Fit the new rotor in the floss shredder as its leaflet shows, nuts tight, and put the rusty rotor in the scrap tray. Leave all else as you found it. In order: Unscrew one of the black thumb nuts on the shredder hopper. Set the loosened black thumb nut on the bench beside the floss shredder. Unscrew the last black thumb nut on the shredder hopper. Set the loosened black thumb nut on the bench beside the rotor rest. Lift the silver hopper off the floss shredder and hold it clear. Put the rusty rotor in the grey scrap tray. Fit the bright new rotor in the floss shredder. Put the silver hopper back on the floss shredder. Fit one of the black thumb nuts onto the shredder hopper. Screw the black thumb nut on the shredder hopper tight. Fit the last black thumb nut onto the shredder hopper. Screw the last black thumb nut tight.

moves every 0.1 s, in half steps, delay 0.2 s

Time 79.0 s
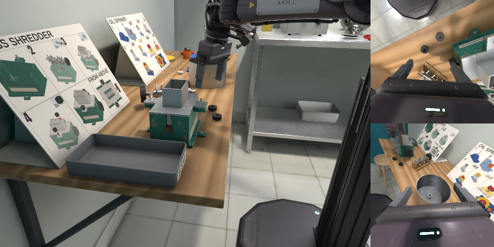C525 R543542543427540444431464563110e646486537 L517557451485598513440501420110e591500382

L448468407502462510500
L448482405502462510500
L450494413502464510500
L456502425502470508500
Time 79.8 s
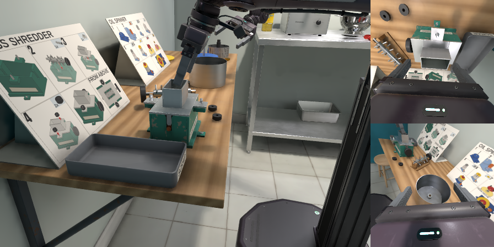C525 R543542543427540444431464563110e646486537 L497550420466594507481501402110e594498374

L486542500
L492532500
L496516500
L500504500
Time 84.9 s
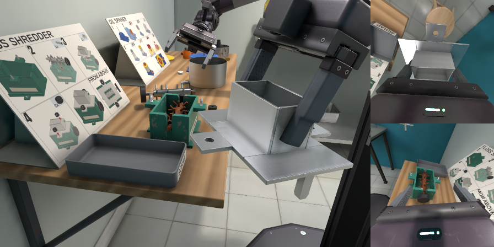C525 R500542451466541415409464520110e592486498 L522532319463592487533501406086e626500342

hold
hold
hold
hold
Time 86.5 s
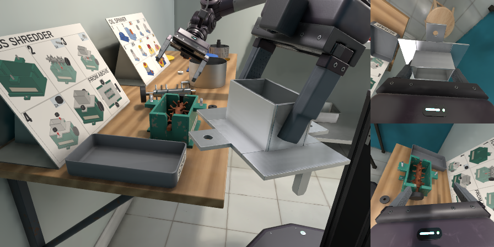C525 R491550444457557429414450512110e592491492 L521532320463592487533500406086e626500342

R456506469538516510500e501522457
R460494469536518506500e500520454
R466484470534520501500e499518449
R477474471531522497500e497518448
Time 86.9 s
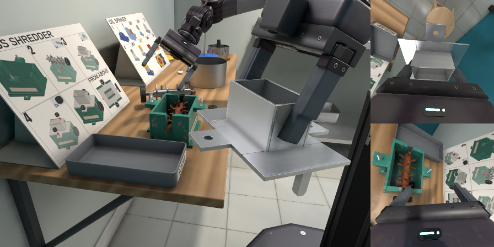C525 R481552437447570452418443506110e593495483 L521532320463592487533500406086e626500342

R489468474527522492500e499516449
R503462474522522489500e498514451
R516458472518520485500e497512452
R527458472512518482500e496510454
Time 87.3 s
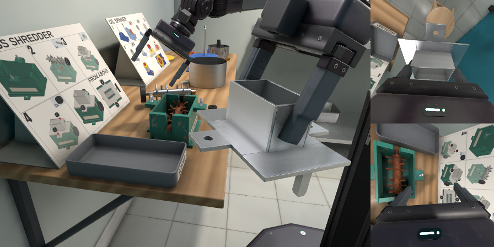C525 R477547431445579474417445507110e593498474 L521532320463592487533500406086e626500342

R533458473507516479500e495508456
R538462473503514479500e492506461
R538464473500510479500e493504467
R537468475499508481500e493502471
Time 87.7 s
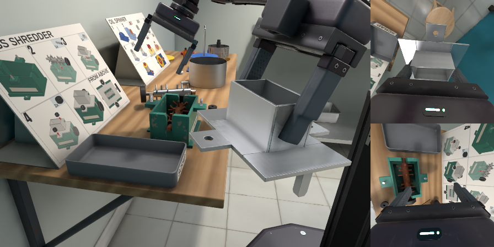C525 R484537424456589487410458516110e592500462 L521532320463592487533500406086e626500342

R532474479499506486500
R528480483498504487500
R518488492
R508494498499500497500
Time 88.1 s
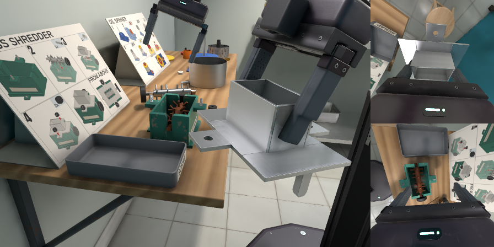C525 R491531419467594488407470521110e592501457 L521532320463592487533500406086e626500342

hold
hold
R502500501
hold
hold
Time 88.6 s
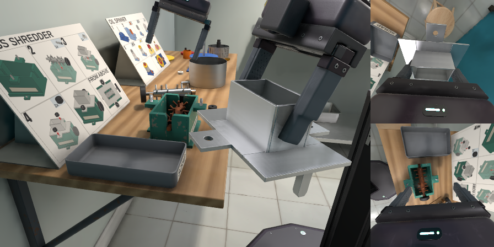C525 R492531418468594488407471521110e592501456 L521532320463592487533500406086e626500342

R503496502
hold
hold
R503514502502500497460
R505534503503500490460
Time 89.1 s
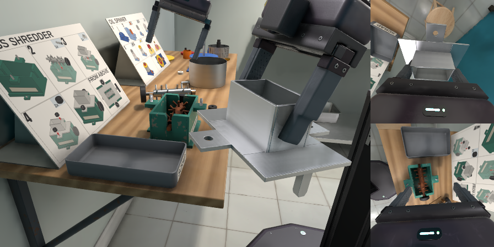C525 R492530418468594488407471521110e592501456 L521532320463592487533500406086e626500342

R507554504505500482460
R507570504508500477500
R508584502510500474460
R510592503510500474460
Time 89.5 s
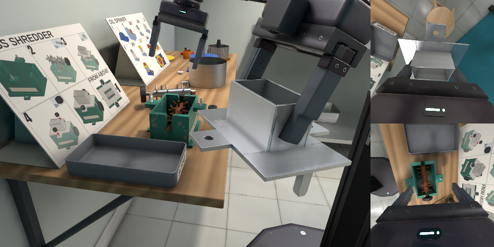C525 R493542419480598492404482520087e588501455 L521532320463592487533500406086e626500342

R511590504509500475469
R509582505509500480500
R505572503506500490500
R503566502
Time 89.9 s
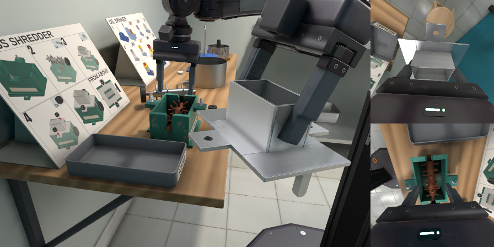C525 R495562419499600499402499519055e580501452 L521532320463592487533500406086e626500342

R503554502
R502540501
R502532501
R502526501
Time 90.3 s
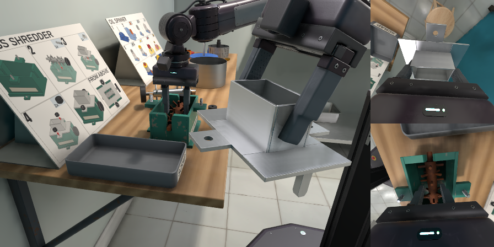C525 R495574419500600500402500519042e578500452 L521532320463592487533500406086e626500342

R502514501
hold
hold
R502498501500500500472
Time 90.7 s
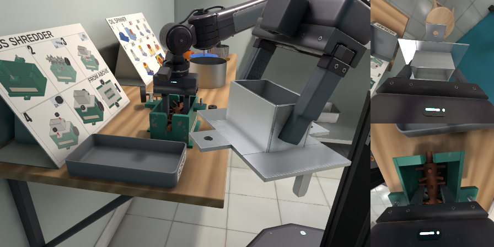C525 R495578419500600500402500519042e577500451 L521532320463592487533500406086e626500342

hold
hold
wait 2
R503498502
R503496502
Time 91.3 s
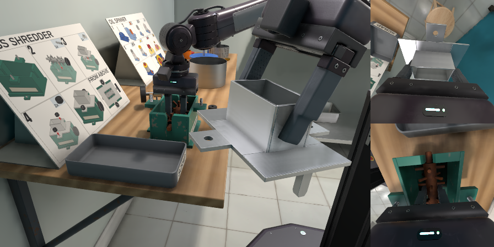C525 R495578419500600500402500519026e577500451 L521532320463592487533500406086e626500342

R502482501
R502464501
R502452501
R502448501500500500500
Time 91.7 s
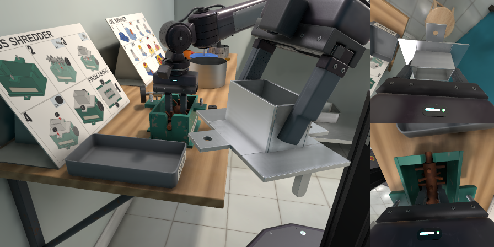C525 R495575419500600500402500519025e578500451 L521532320463592487533500406086e626500342

R502444501
R500442500499500502500
R491436500499494506500
R483434497499484511500
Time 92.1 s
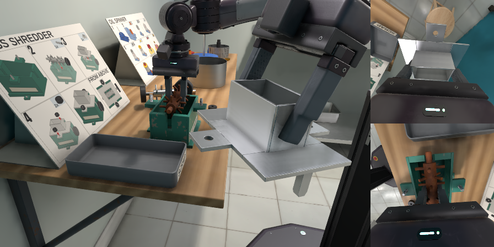C525 R495563419499600499402499519025e580501452 L521532320463592487533500406086e626500342

R479454497500462512500
R479482497505442512500
R477496496508434511500
R475500495508432511500
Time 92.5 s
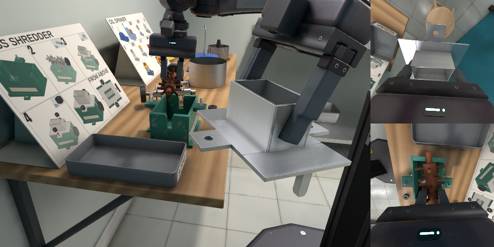C525 R490554419491600498401491492025e579501453 L521532320463592487533500406086e626500342

R473500494508432511500
R472502496508434511500
R471502495508434511500e466494516
R473504494506434510500e463492518
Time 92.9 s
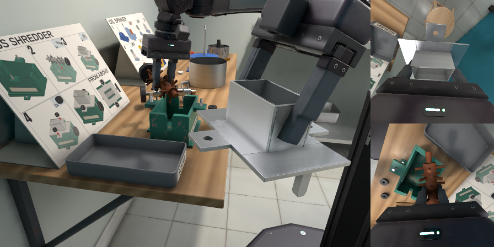C525 R484555417484599498419486443025e575500456 L521532320463592487533500406086e626500342

R475502495506438510500e466492516
R478502495504448509500
R484500496505462507500
R492496498503474506500
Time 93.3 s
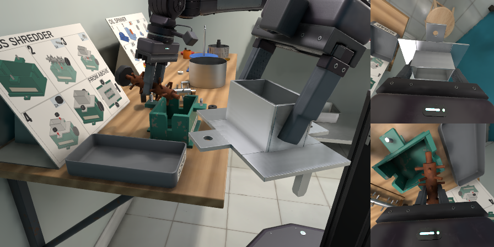C525 R478557416480598494451485414025e569499459 L521532320463592487533500406086e626500342

R498496499501486503500
hold
hold
hold
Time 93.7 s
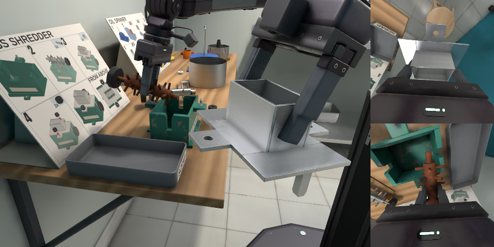C525 R476557415478597492467485407025e566498460 L521532320463592487533500406086e626500342

B502502505
R502496501501500503500 B509507519
B517513537
B522517549
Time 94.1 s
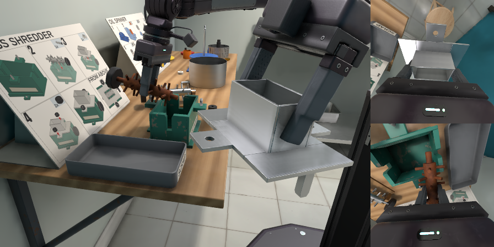C525 R475557412478597491469484406025e564498458 L523531317463592486536500407086e627500341

B523518550
B520516541
B511509524
hold
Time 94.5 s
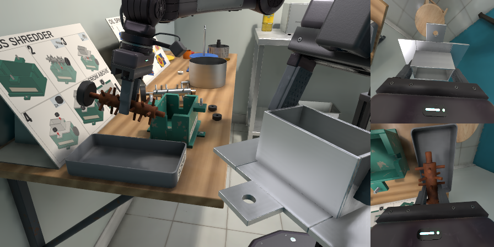C525 R467557379479597489482485403025e549498440 L527532293466592482548501412086e628500334

hold
hold
R499498502
hold
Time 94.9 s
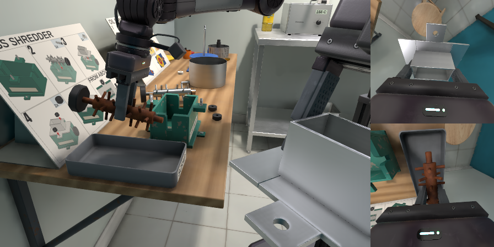C525 R469557380479597488483484403025e550498439 L530531294465592480549500413086e630499333

hold
hold
hold
hold
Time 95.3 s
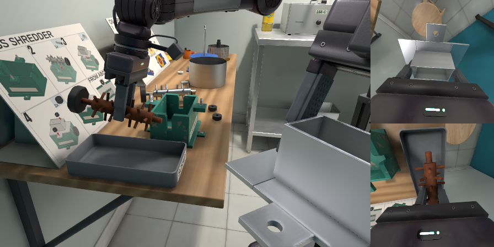C525 R468557378479597489484485403025e549498439 L529532292466592481549500413086e629500333

hold
R506512499497500495500
R511532496492500488500
R518552494487500481500
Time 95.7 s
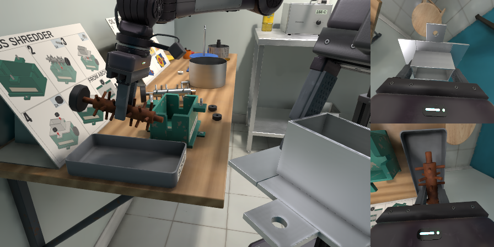C525 R469558379481597487483484403025e549498438 L530532293466592481549500413086e629500333

R519564495486500479500
R517564498491500485500
R512558502497500495500
R506546502
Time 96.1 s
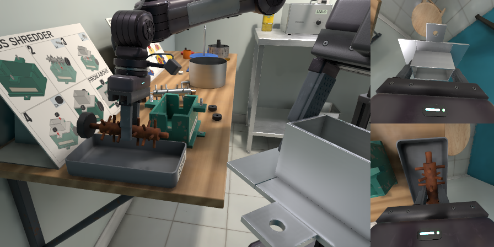C525 R472572377495598479481478404025e548498433 L529532292466592481549500413086e629500333

R503534503499500502500
R502522501
R500514503
R502506501
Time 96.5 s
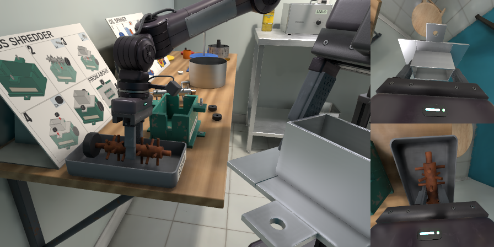C525 R472581377495597478481477405025e545497433 L529532293466592481549500413086e629500333

hold
hold
R502496501 L502496501
hold
hold
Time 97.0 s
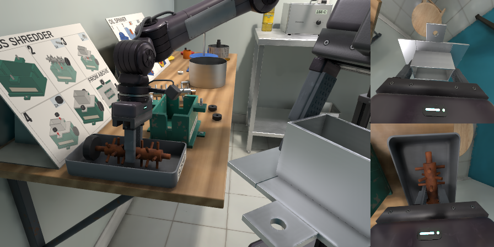C525 R472582377495597478481477405025e545497433 L529532292466592481549500413086e629500333

hold
R502498501500500500523
hold
hold
hold
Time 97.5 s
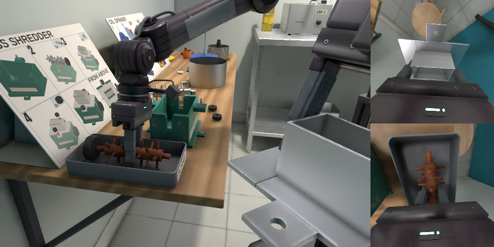C525 R472582377495597478481478405025e545497433 L530531292466592481549500413086e629500333

hold
hold
hold
R503484505
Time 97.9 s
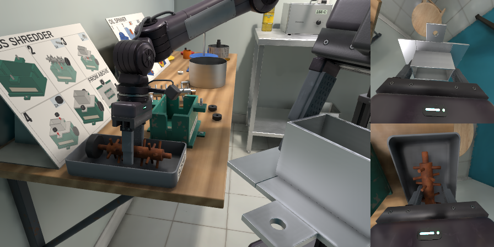C525 R472582377495597478481478405048e545497433 L529532292466592481549500413086e629500333

R505468509
R506452512
R503438518502498501500
R493430533509488515500
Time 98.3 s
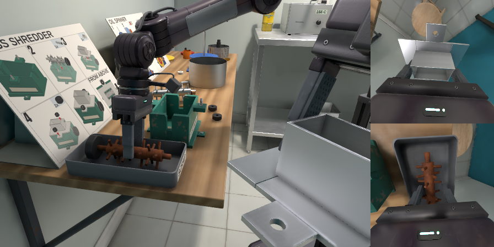C525 R472576379495597478481478405048e548498434 L529532292466592481549500413086e629500333

R482424550516474531500
R479434573522462533500
R475450594524454527500
R470470607523452516500e479482570
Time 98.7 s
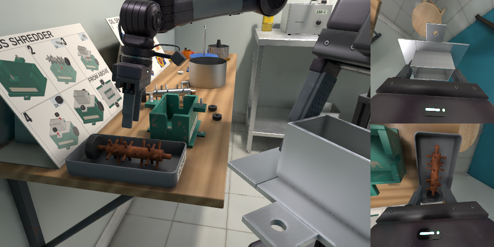C525 R470562387483597485497484401048e552499440 L530532292466592481549500413086e629500333

R466488612522452508500
R471498605519456502500
R476498596517462501500
R483498574514472501500
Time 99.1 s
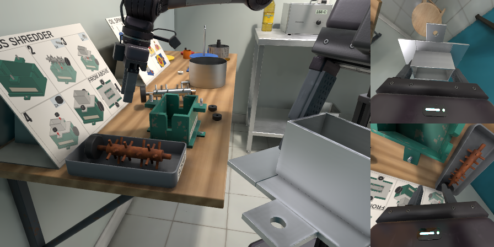C525 R463557413476597494537504407048e548494459 L529532293466592481549500413086e629500333

R490498551509482502500
R495498525504490501500
hold
hold
